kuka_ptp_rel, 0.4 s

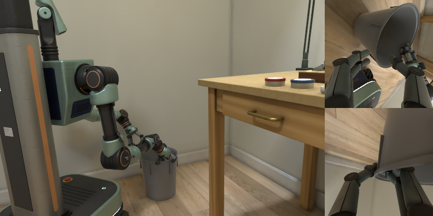R joints -6 5 94 -10 -49 -77, 532 -314 251, 63 -20 -75, 16 98 -12, 0, tips 0 -7 144, 12 10 145, -12 3 146. L joints 46 -16 29 28 -78 96, 570 -75 304, -13 -61 -78, 5 -79 61, 40, tips 0 29 146, 12 -28 146, -12 -28 146. Torso joints 237. Camera -653 -830 855, 88 42 -21, 42 -91 -5

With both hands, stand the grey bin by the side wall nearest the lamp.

R: PTP_REL {A1 0.36, A2 -5.77, A3 -0.24, A4 -3.21, A5 0.81, A6 -3.73}
R: GRIP(0.5)
L: PTP_REL {A1 6.56, A2 -2.40, A3 -0.48, A4 -13.16, A5 -9.74, A6 4.59}
L: GRIP(40.3)
